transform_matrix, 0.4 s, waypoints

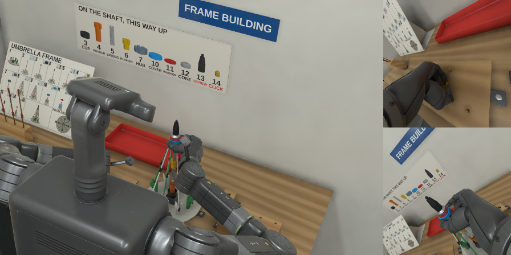R 547 74 280, 41 88 -26, 91 -42 0, 22, tips 15 21 124, 15 72 125, 6 45 63, -10 42 56, -22 42 51. L 506 333 4, 0 0 -100, -76 -65 0, 8, tips 17 -31 106, 18 -64 108, 6 -43 74, -10 -40 66, -22 -39 60. Base. Camera -572 -457 1247, 74 32 -59, 44 -90 6
right matrix: 0.111 0.907 0.406 0.547 0.236 -0.421 0.876 0.074 0.965 -0.002 -0.261 0.280; gripper: 0.022; thumb: 0.015 0.021 0.124; index: 0.015 0.072 0.125; middle: 0.006 0.045 0.063; ring: -0.010 0.042 0.056; little: -0.022 0.042 0.051
left matrix: 0.645 -0.764 0.001 0.506 -0.764 -0.645 -0.001 0.333 0.002 0.000 -1.000 0.004; gripper: 0.008; thumb: 0.017 -0.031 0.106; index: 0.018 -0.064 0.108; middle: 0.006 -0.043 0.074; ring: -0.010 -0.040 0.066; little: -0.022 -0.039 0.060
base: 0.000 0.000 0.000

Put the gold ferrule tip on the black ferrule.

right matrix: 0.112 0.907 0.406 0.547 0.235 -0.421 0.876 0.074 0.965 -0.002 -0.261 0.280; gripper: 0.007; thumb: 0.016 0.033 0.122; index: 0.016 0.060 0.123; middle: 0.006 0.046 0.062; ring: -0.010 0.041 0.057
left matrix: 0.645 -0.764 0.002 0.506 -0.764 -0.645 -0.002 0.334 0.003 0.000 -1.000 0.003; gripper: 0.001; thumb: 0.017 -0.036 0.106; index: 0.018 -0.060 0.107; middle: 0.007 -0.043 0.074; little: -0.021 -0.039 0.060
